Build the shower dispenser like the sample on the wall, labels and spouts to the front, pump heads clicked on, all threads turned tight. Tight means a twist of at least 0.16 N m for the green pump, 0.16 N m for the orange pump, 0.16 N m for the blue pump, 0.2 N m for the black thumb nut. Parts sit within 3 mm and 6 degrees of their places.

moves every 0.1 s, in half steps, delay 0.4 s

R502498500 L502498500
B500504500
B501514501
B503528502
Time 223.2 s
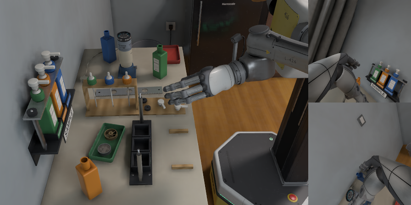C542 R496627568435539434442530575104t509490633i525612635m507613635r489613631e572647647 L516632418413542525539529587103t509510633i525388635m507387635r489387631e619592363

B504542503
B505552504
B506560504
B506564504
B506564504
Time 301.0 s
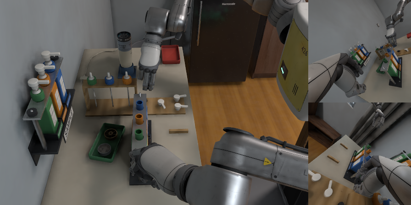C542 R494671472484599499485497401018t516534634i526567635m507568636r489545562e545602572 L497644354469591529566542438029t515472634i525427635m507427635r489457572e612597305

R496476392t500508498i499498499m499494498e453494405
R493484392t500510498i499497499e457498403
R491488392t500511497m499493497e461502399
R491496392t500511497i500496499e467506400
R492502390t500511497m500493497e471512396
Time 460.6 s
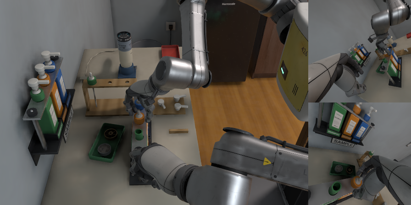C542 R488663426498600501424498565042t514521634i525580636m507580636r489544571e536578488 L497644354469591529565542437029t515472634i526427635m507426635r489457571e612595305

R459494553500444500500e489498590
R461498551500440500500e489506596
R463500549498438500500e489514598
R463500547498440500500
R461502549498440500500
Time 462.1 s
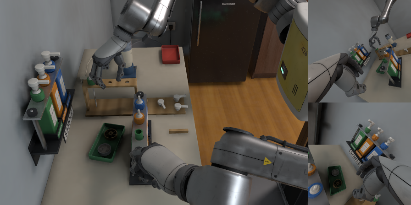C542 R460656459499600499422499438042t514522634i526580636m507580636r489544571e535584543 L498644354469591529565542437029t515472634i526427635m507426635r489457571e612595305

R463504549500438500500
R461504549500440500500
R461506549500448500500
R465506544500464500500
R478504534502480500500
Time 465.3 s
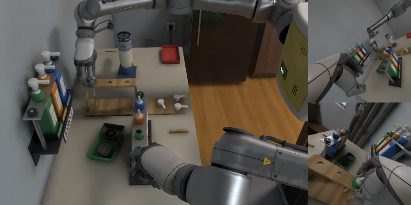C542 R441672480500600497492497400042t514522634i526580636m506580635r489544571e523617531 L498644354469591529565542437029t515472634i526427635m507426635r489457571e613595305

Rt501506500i500493500m500494500
Rt501509500m500491500
Rt501504500i500494500m500496500
Rt501503500i500495500m500496500
Rt500503499i500497499m500499499
Rt501512497i499495498m500495498r500500497
Rt501517496i499494498m500494498
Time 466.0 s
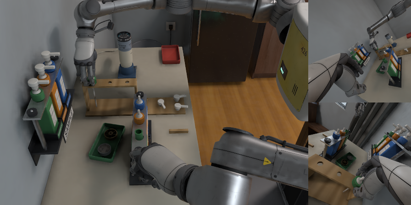C542 R441672480500600497492497400029t515528634i526573636m506573635r489544571e523617531 L498644354469591529565542437029t515472634i526427635m507426635r489457571e613595305

R504488502t501515496i499493498r500500497
R504464502t501515496i499492498m500493498r500500497
R504432502t501515496i499491498r500500497
R506404502t501516496m500492498r500500497
R506388502t501516496r500501497
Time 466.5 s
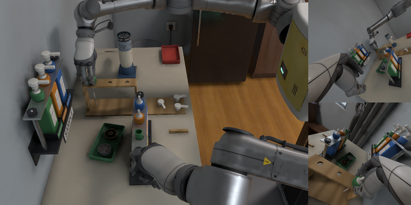C542 R441672480500600497492497400026t515530634i526572635m507572635r489544569e524617531 L498644354469591529565542437029t515472634i526427635m507426635r489457571e613595305

R504382502t501517495m500492497r500501497e505440448
R510398494500498500500t501518495i498490497r500501497e505444446
R522424478500496500500t501519494
R537450457500490500500t502520494i498489497m499491497r500501498
R553466431500478500500t502521494
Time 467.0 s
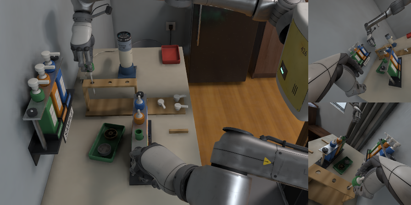C542 R441651480500600497492497400025t515530634i526571635m507572635r489544564e524605527 L498644354469591529565542437029t515472634i526427635m507426635r489457571e613595305

R565478411500470500500t502521494r500502499
R569484403500468500500t502521494e498492468
R569486403500466500500t502521493m500490496e501492458
R569488405498466500500t502521493e497494450
R569492403498466498500t502521493e499500440
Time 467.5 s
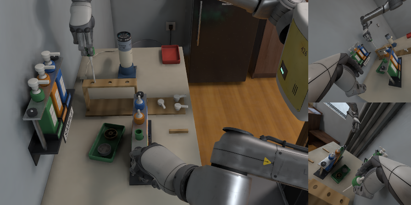C542 R449635469500600497504497400025t515530634i526571635m506571635r489546561e526598524 L498644354469591529565542437029t515472634i526427635m507426635r489457571e613595305

R567492405498468498500t501521493e499500432
R567492403500468500500t501521493i498488496
R569492405500466500500t501521493
R569492405498466500500t501521494
R567494405498468498500t501521494i498489497e515500404
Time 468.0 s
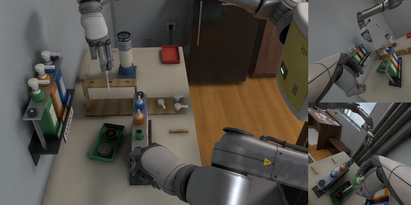C542 R468632441501600497535497406024t515531634i526571635m506571635r489547560e525595513 L498644354469591529565542437029t515472634i526427635m507426635r489457571e613595305

R561496415500474498500t501521493
R549494433500484500500t501522493m500491497
R535496460t501522493
R516496486t501521494
Rt501521494
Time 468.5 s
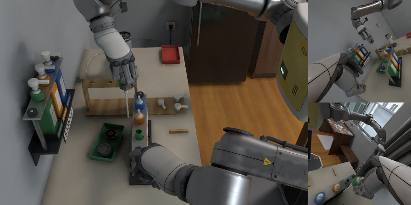C542 R483631418502600498559497419025t515530634i526571635m506571635r489547560e528595493 L498644354469591529565542437029t515472634i526427635m507426635r489457571e612595305

Rt501521494
Rt501521494
R506508502t501521493
R504528502t501521493
R502554504t501521493
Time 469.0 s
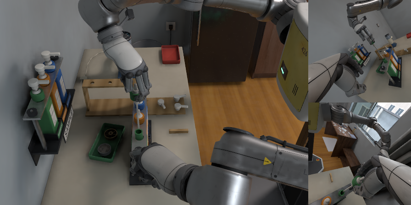C542 R488631410502600498562497422025t515530634i526571635m506571635r489547560e529595489 L497644354469591529565542437029t515472634i526427635m507426635r489457571e612595305

R502582504t501521493e486544512
R502598504t501521493e486550514
R504602502t501521494e488556512
R504592502t501521494e492554508
R504572504t501521493e494544502
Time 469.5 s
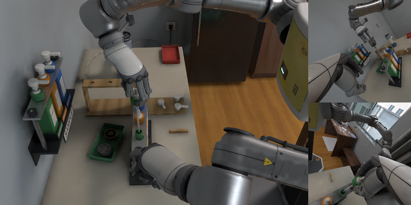C542 R488639410502600498562497422025t515530634i526571635m506571635r489547560e526601492 L498644354469591529565542437029t515472634i526427635m507426635r489457571e612595305

R504544504t501521493e496528496
Rt501521493
R502502502t501521493
Rt501521493
Rt500521494
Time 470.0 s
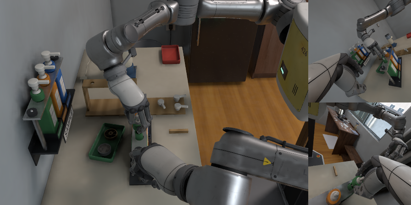C542 R488662410502600498562497422025t515530634i526571635m506571635r489547560e524612496 L498644354469591529565542437029t515472634i526427635m507426635r489457571e613595305

R502498502498500502500t500521494
Rt500521493
R502504504498500500500t500521493
R502516504t500521493
R502520504t500521493
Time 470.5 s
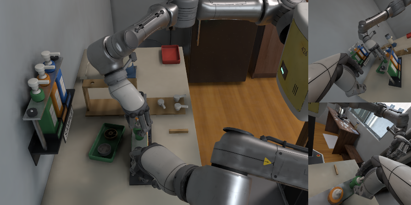C542 R488663410501600497562497422025t515530634i526571635m506571635r489547560e524612496 L498644354469591529565542437029t515472634i526427635m507426635r489457571e612595305

Rt500521493
Rt500521493m500490496
Rt500521493
Rt500521493
Rt500521494
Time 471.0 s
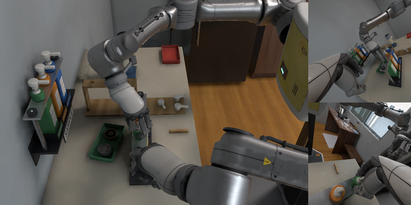C542 R488667410502600496562496422025t515531634i526571635m506571635r489547560e523614496 L497644354469591529565542437029t515472634i526427635m507426635r489457571e612595305

Rt500521494
Rt500521494
R502496502t500521493
Rt500521493
Rt500521493
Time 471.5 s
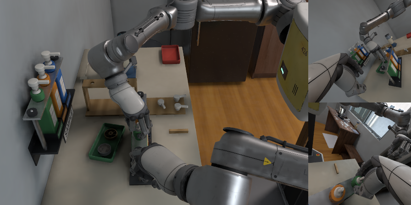C542 R488667410502600496562496422025t515530634i526571635m507571635r489547560e523614497 L498644354469591529565542437029t515472634i526427635m507426635r489457571e612595305

Rt500521493
Rt500524492i498487496m500489496
R502496502500514500500t501528490i498484495m500487495
R502498502500532500500t501529489
R504498504500560502500t501528489m499486494e495472570
R504498506500586502500t501528489e503438586
R504496506498594502500t501528490
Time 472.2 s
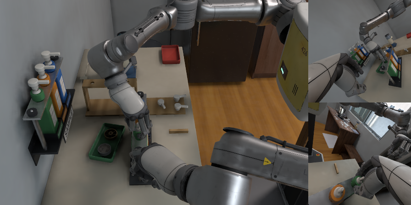C542 R488667410502600496562496421024t515531634i526571635m507571635r489547560e523614498 L498644354469591529565542437029t515472634i526427635m507426635r489457571e612595305

R504496502498590502500t501527490e526386526
R504498500498578500500t501527490i497485495m500487495
R504498502498562500500t501526490e547378457
R502498502498550502500t501526491
R502496504500546502500t501527491e547418437
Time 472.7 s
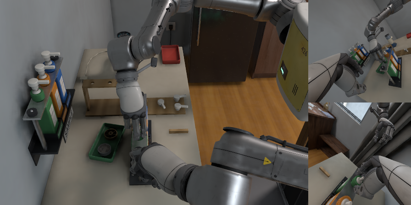C542 R488667410499600497503497400024t515531634i527571635m507571635r489547560e525596513 L498644354469591529565542437029t515472634i526427635m507426635r489457571e613595305

R506496504500544500500t501527490m499488495e514476480
R506500504500560500500t501527491i497486496e480532520
R502498504498586500500t501527491
R502496500498602502500t501528490e494520464
R502498498500606502500t501527491i497484495m499487495
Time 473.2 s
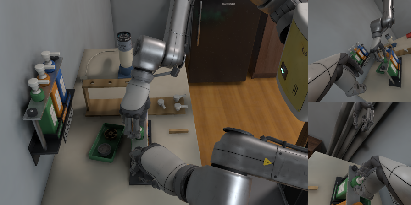C542 R488667410497600498454497411024t515530634i526571635m507571635r489547560e536573503 L498644353469591529565542437029t515472634i526427635m507426635r489457571e612595305

R502498498500604502500t501526491e523490400
R502496498500604502500t501526490i498485495
R502498500502606502500t501526491
R502498500502606500500t501527491i498486496m500489496e532528384
R502496498500592500500t501526491i498487496e519544408
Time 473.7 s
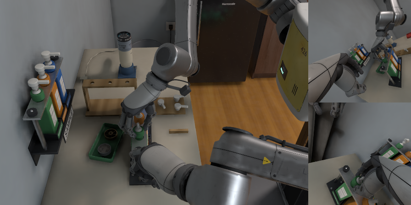C542 R488667410496600500404497471024t515531634i526571635m506571635r489547560e535576493 L498644353469591529565542437029t515472634i526427635m507426635r489457571e612595305

R502496498500574500500t501526491e501560438
R504498502502546500500t500525491i498487496e492554466
R504498504502520500500t500525492
Rt500524492i498488496m500490496
Rt500524492
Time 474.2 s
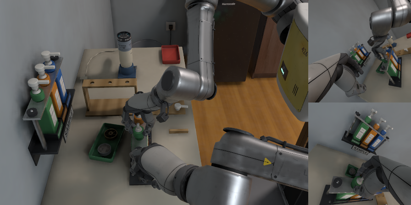C542 R488667409497600503419496559024t515530634i526570635m506571635r489547560e540583471 L498644353469591529565542437029t515472634i526427635m507426635r489457571e612595305

Rt500521493i498489496m500491496
R502498502500494498500t500510498i499495499m500496499
R502498502500486498500t500499500i500500501m499500500
R502498502500468500500i500501500m500501500
R502498504498448500500
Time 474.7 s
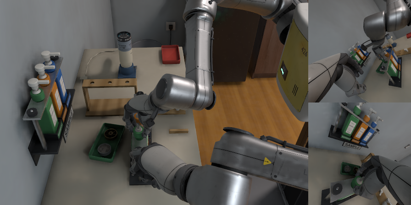C542 R488667409498600504425496566024t515530634i526571635m507571635r489547560e539586470 L498644354469591529565542437029t515472634i526427635m507426635r489457571e612595305

R502496504498424500500t500500499i500501500m500501500e479478572
R502498504498404500500t500499500i500501500m500502500
R502498504498392500500t499496500i500505500m500505500r500499502e471492606
R502500506498388498500i499504500r500498505
R502498506498388498500m500502500r500499506e473516604
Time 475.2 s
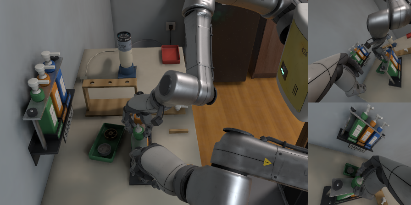C542 R488667409497600503409496542029t515528634i527573636m506573635r489547560e536582480 L498644353469591529565542437029t515472634i526427635m507426635r489457571e612595305

R502500504498390498500r500499506
R502498504498402498500r500499505
R502500504498420498500r500498504e504490520
R500496504498434498500r500499503
R498494500498438500500t500501500e496512504
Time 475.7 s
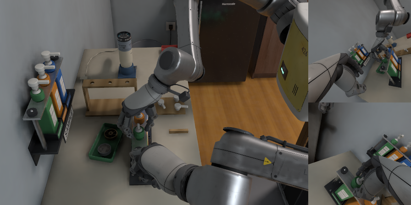C542 R488667409496600500413497450037t514524634i526577636m506577635r489545566e530582505 L497644354469591529565542437029t515472634i526427635m507426635r489457571e612595305

R500496500498438500500e468578532
R502500504500436500500e451634543
R500500506500432500500e458648527
R500500506500420498500
R504498502502404498500
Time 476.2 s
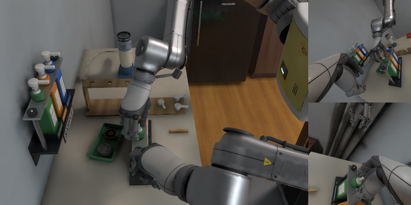C542 R488667409498600498463498407037t514524634i526577636m506577635r489544571e529586511 L498644353469591529565543437029t515472634i526427635m507426635r489457571e612595305

R504498500502394500500
R504500500502390500500e516536354
R504498502502408500500
R506492502502436500500
R506494504502466500500
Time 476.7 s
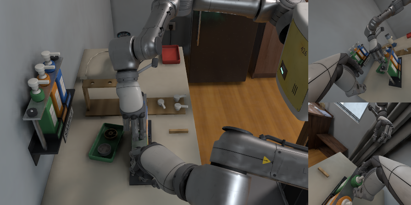C542 R487667410500600497534498406036t514525634i526577636m506577635r489544571e522615505 L498644354469591529566542437029t515472634i526427635m507426635r489457571e613595305

hold
hold
hold
hold
R504498504
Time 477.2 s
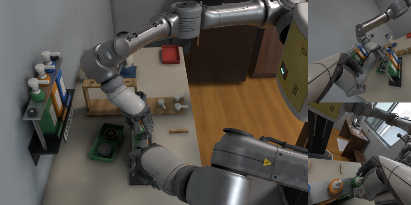C542 R488666409502600497581497441036t514525634i526577636m506577635r489544571e527616483 L498644354469591529565542437029t515472634i526427635m507426635r489457571e612595305

Rt500501500i500496499m500498500
R506500504502502500500t501504500i500494499m500495500
R506500502504506500500i500495500
R506500502502510502500i500496500m501495500
R504498504500518502500t500500501i500501500
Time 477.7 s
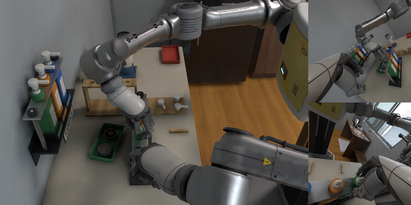C542 R488666410501600498581498441035t514525634i526576636m506577635r489544571e527616482 L498644353469591529565542437029t515472634i526427635m507426635r489457571e612595305

R504498504500534500500t500507499i499497499m500497499r500500499e487496552
R502498504500556500500t502520495i499492498m499492497r500500497
R504498504500578500500t503530489i498486496m499487494
R504498504498596500500t503528490i498486496m499487494r500500497e490462610
R504498504498602500500t503529489i498484495m499484494r500500497
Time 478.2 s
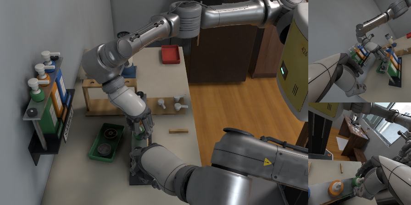C542 R488666410501600500574499433028t515527634i526572635m507572636r489544571e525616490 L498644353469591529565542437029t515472634i526427635m507426635r489457571e612595305

R506498504498598502500t503528490r500500497e515406558
R506498502496586502500t503528490m500485494r500500497
R504498500498576502500t502528489r500501497e536380483
R502498502498570500500t502527490m500486495r500501497
R504498502500568500500t502527491i497486496r500501497e526434466
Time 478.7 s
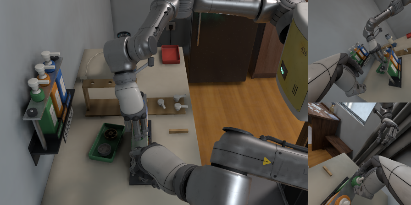C542 R488667410501600500508500400024t515531634i526571635m506571635r489544566e524602513 L498644354469591529565542437029t515472634i526427635m507426635r489457571e613595305

R506498502500566502500t502526491m500487495e502496492
R502498504500570502500t502526491i498486496r500501498
R500500504498582502500t502524492i498487496m500488495
R502500500500596500500t502523492i498487496r500501499
R504498498500602500500t501522493e515490414
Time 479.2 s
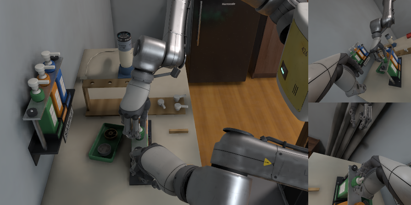C542 R489667410501600500445500417024t515530634i526571635m506570635r489545562e530582509 L498644353469591529565543437029t515472634i526427635m507426635r489457571e612595305

R504498500502602500500t501522493i498488497m499489496
R502498500502604502500t501523493e526496390
R504498500502600500500t502523493
R504498500502584500500t501523493
R504500502502562500500t501522493e521518426
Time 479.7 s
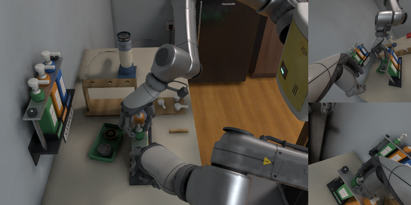C542 R488667409500600499402499480024t515530634i526570635m507570635r489546560e532582495 L498644354469591529565542437029t515472634i526427635m507426635r489457571e612595305

R504500502502534500500t501521494
R506498502t501521494i499489497m500490496
R504498502502502500500t501521493
Rt501522493
Rt501521493
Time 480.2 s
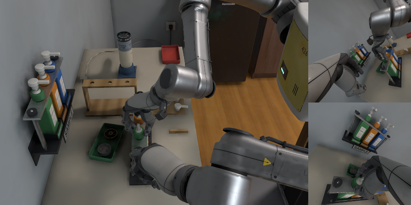C542 R488667409499600500414499551024t515530634i525570635m506570635r489546560e537584477 L498644353469591529565542437029t515472634i526427635m507426635r489457571e612595305

Rt501522493m500489496
Rt501522493
R502498502500496500500t500511497i499495498m500495498
R502498502500488500500t500499500i499500500m499500500
R502498504498470500500i500501500
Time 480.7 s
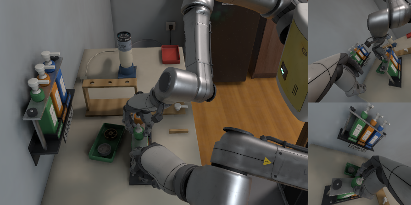C542 R488667409499600501415499552024t515530634i526570635m507570635r489546560e538584476 L498644354469591529565542437029t515472634i526427635m507426635r489457571e612595305

R502498504498450500500m500501500
R500498506500428500500t500500499i500501500
R502498504500410498500t500499500i500501500m500502500e475498584
R502498504498400498500t499496500i500505500m500505500r500499501
R502498504498396500500r500498505e477512596
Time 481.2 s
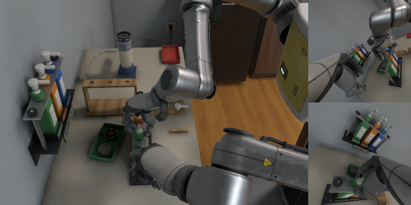C542 R488667409499600500404499527028t515528634i526573636m506572636r489546560e536582482 L498644354469591529565542437029t515472634i526427635m507426635r489457571e612595305

R502500504498396500500t500498500r500499506
R502498504498396498500r500499506e487516566
R500498504498404498500i499500500r500499506e497500538
R498496504496420500500r500499505e504490510
R500496500496432500500e490522510
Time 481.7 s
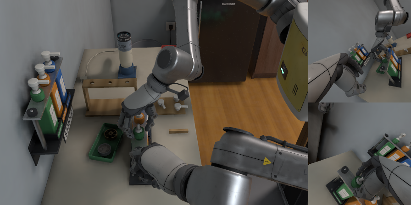C542 R488667410499600501413499450037t514524634i526577636m506577636r489545564e530583504 L498644354469591529565542437029t515472634i526427635m507426635r489457571e612595305

R500496500498432500500e468586532
R502498502500426500500e454644535
R500500506500418500500e460658509
R500500506500408498500
R502498504500400498500
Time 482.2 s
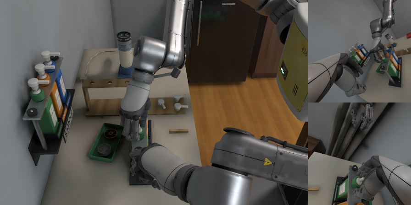C542 R488667409500600499468499405037t514524634i525578636m506577636r489544571e528589512 L498644353469591529565543438029t515472634i526427635m507426635r489457571e612595305

R506496500500396500500
R504498500502398500500e522522356
R504500502502418500500
R506498502502444500500
R504498506504472500500
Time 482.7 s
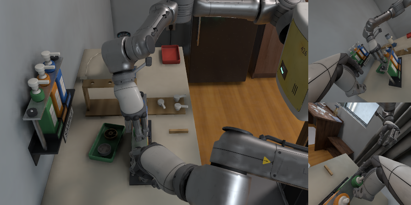C542 R488667410500600498548498412037t514524634i525577636m506577636r489544571e522617503 L498644354469591529566542437029t515472634i526427635m507426635r489457571e613595305

R504498506504490502500
hold
hold
hold
hold
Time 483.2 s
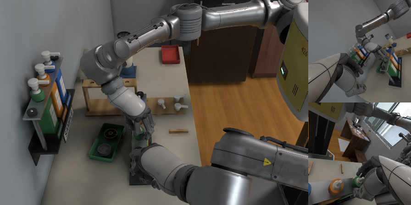C542 R488667410502600499580498441037t514524634i525577636m506577636r489544571e527617482 L498644354469591529565542437029t515472634i526427635m507426635r489457571e612595305

hold
R506498504
hold
hold
hold
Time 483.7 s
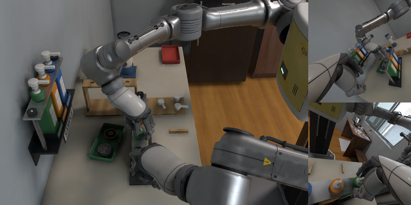C542 R488667410501600500580499441037t514524634i525577636m506577636r489544571e527617482 L498644353469591529565542437029t515472634i526427635m507426635r489457571e612595305

R504496502498502500500t500502501i500496500m501496500
R502496502498504498500t501504501i500494500m501495500
R502496504498508500500t501504500i500494500m500495500
R504498502500516500500t501506500i500495500m500495500e496496518
R504498504500532500500t501507499i500497499m500497499
R502498504500550500500t502519495i499492497m500492496r500500497
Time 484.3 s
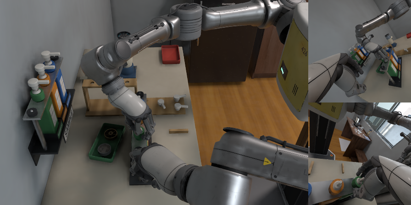C542 R488667410501600499580499440034t514525634i525575636m507575636r489544571e526617483 L498644353469591529565542437029t515472634i526427635m507426635r489457571e612595305

R504500506498574500500t503530490i498487496m499487494e481490606
R504498504498592502500t503530489i498486496m499486494r500500497
R506498504498600502500t503531489i498484495m499484494r500500497e499444598
R506498502498598500500t503530489r500500497
R506498500496588500500t503530489r500500497e522394528
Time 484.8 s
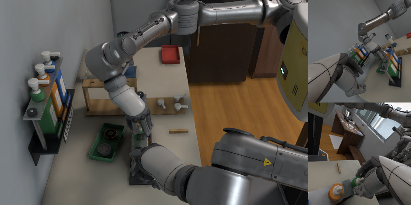C542 R488667410501600499553499415025t515530634i526571635m507572635r489544569e523615500 L497644354469591529565542437029t515472634i526427635m507426635r489457571e612595305

R504498500498578502500t503529489i497485495m499485494r500501497
R504498504498574502500t502527491i497486496m500486495r500501497
R506498502498572500500t502525492i498487496m500487495r500501497e512464488
R506498502498572500500t502524492i498487496r500501498e496512498
R502500502500576502500t501522493i498488497m499488496r500501498
